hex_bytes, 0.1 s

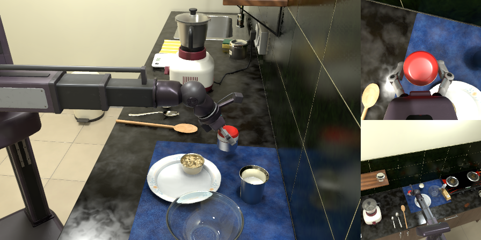R 148 595 862, 59 80 12, 20 1 -98, 61. Camera 1523, 0 53 85, 100 0 0

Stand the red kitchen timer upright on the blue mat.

7CB80184A80080080049D
